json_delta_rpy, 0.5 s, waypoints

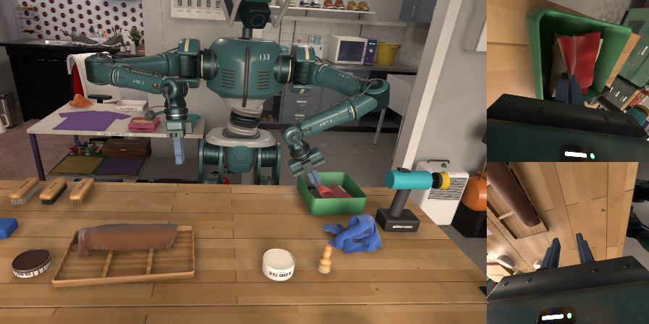R 429 -200 172, 21 8 -97, -98 0 -21, 31. L 363 255 65, 3 54 -84, 1 84 54, 4. Base. Camera 1352 -60 604, -90 5 -43, 3 100 6

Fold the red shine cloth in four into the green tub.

{"right": {"position": {"x": -0.2, "y": 0.2, "z": -0.3}, "rotation": {"roll": 0.2, "pitch": 0.0, "yaw": 0.0}}, "left": {"position": {"x": 1.5, "y": -8.0, "z": -10.5}, "rotation": {"roll": -2.3, "pitch": 1.0, "yaw": -1.1}, "grip": 0.00}, "base": {"forward": 0.0, "left": -0.3, "turn_left": 0.0}}
